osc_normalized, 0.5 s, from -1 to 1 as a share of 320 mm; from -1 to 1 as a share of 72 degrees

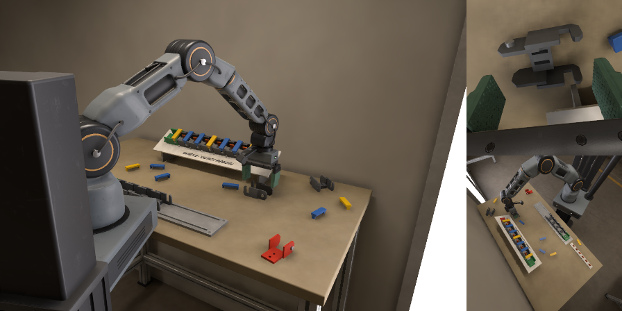R 476 -349 56, 0 0 -100, 40 92 0, 94. Base. Camera -558 -397 489, 94 13 -33, 15 -99 3

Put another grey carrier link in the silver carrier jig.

[-0.005, 0.001, -0.081, -0.001, -0.006, 0.000, -1.00, 0.000, 0.000, 0.000]
